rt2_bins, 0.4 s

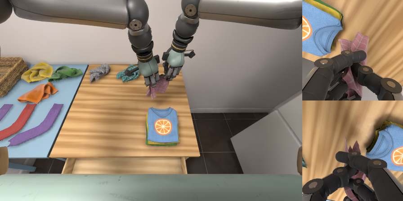R 573 -78 1023, -2 18 -98, -92 -40 -5, 0, tips 0 -3 140, 23 -15 139, 0 12 149, -23 -12 140. L 537 0 1016, 6 -15 -99, 91 41 -1, 0, tips 0 5 143, 23 10 140, 0 -12 148, -23 6 144. Base. Head 0 54. Camera 128 0 1444, 58 0 -82, 0 -100 0

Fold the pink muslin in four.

0 108 132 133 125 133 88 255 128 128 128 128 128 128 128 128 128 128 128 128 121 135 133 128 129 88 255 128 128 128 128 128 128 128 128 128 128 128 128 128 128 128 128 128
